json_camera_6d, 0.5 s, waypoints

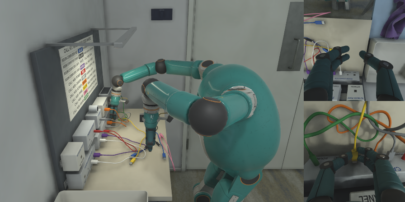R -241 104 1440, -16 94 29, 5 30 -95, 8, tips 0 -12 145, 12 14 146, -12 13 147. L -6 171 904, -3 93 38, -2 38 -93, 23, tips 0 20 145, 12 -20 146, -12 -19 147. Base. Camera 682, -1 -93 -38
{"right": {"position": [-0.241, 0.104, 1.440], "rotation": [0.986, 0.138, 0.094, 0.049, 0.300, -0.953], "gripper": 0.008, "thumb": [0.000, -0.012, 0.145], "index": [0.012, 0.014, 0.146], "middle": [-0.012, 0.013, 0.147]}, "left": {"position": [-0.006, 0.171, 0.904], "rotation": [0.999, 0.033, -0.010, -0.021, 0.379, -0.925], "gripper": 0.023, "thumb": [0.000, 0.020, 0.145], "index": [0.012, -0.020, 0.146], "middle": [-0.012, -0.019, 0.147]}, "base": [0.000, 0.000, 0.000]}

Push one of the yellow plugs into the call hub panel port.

{"right": {"position": [-0.258, 0.104, 1.440], "rotation": [0.985, 0.142, 0.096, 0.049, 0.299, -0.953], "gripper": 0.000, "thumb": [0.000, 0.021, 0.124], "index": [0.012, -0.014, 0.132], "middle": [-0.012, -0.015, 0.132]}, "left": {"position": [-0.007, 0.172, 0.904], "rotation": [0.999, 0.032, -0.010, -0.021, 0.379, -0.925], "gripper": 0.023, "thumb": [0.000, 0.021, 0.145], "index": [0.012, -0.020, 0.146], "middle": [-0.012, -0.019, 0.147]}, "base": [0.000, 0.000, 0.000]}
